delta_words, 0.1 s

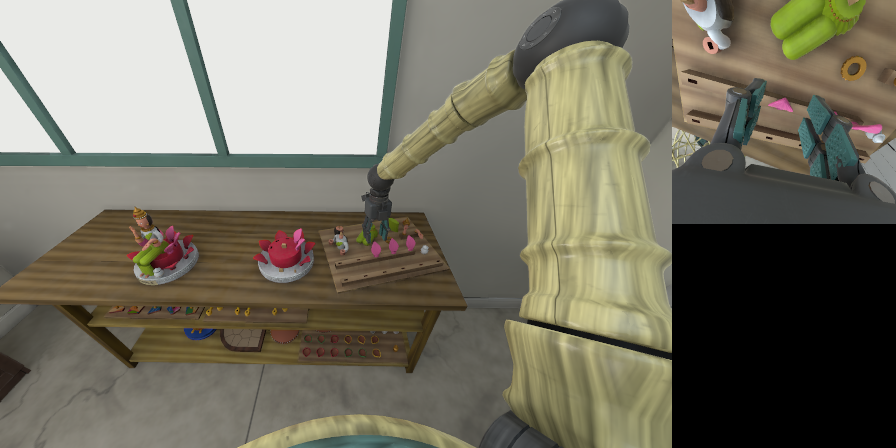R 146 589 694, 1 100 -5, 97 0 24, 51. Base. Head -19 38. Camera 702, 0 61 79, 100 0 0

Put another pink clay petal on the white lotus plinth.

R down 4 tipaway 0 B500500500
